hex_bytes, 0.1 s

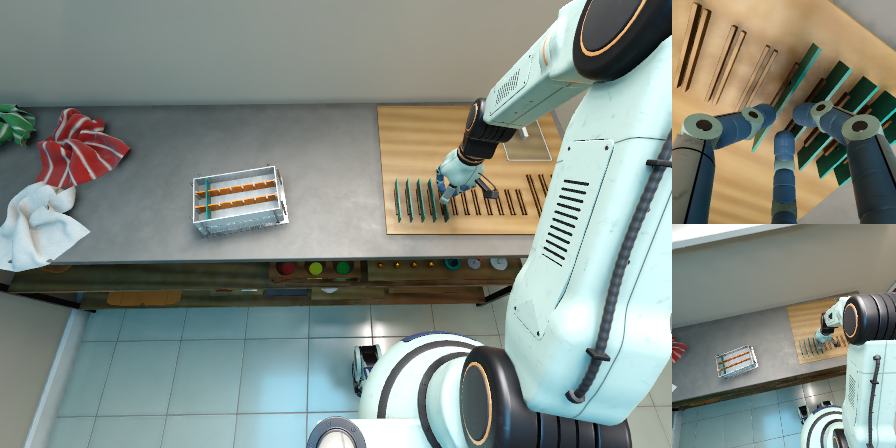R 289 677 415, 0 100 -1, -100 0 0, 17, tips 0 -16 146, 14 8 147, -14 8 146. Base. Camera 739, 0 90 43, 100 0 0

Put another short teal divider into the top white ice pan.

7FE7FA828800800800E11800800800800800800800800800800800800
